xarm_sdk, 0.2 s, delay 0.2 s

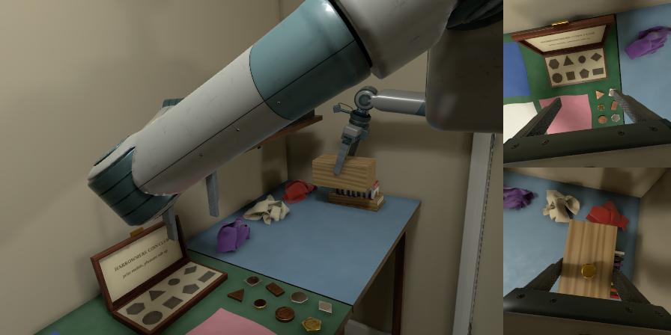R 520 -533 177, 32 1 -95, 4 -100 1, 103. L 615 121 217, 0 0 -100, 0 -100 0, 128. Base. Camera 8 659 589, 59 -75 -30, -80 -60 -8
right.set_servo_cartesian([520.1, -533.3, 177.3, 179.6, -18.4, 2.4])
right.set_gripper_position(687)
left.set_servo_cartesian([614.5, 121.5, 216.6, -179.9, 0.1, 0.0])
left.set_gripper_position(850)
base.move(0.0, 0.0, 0.0)

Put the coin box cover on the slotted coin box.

right.set_servo_cartesian([512.6, -618.2, 177.2, 179.1, -18.5, 1.6])
right.set_gripper_position(620)
left.set_servo_cartesian([614.4, 121.5, 216.6, -179.9, 0.1, 0.0])
base.move(-0.1, 0.0, 0.0)
